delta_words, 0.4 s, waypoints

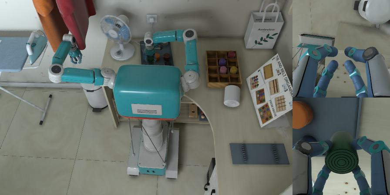R -68 1505 1440, 0 100 1, -67 1 -74, 44, tips 0 -28 123, 29 0 123, 0 30 123, -29 0 123. L -607 1423 1375, -1 100 -1, -73 0 68, 20, tips 0 17 123, 17 0 123, 0 -17 123, -17 0 123. Base. Camera 1621, -6 81 58, 100 7 0

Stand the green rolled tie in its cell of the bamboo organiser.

R right 147 up 17 near 19 cw 2 close 15t500513496i483500494m500482494r516500494 L right 0 tipaway 0 open 1i500500500m500500500r501500500 B500500500
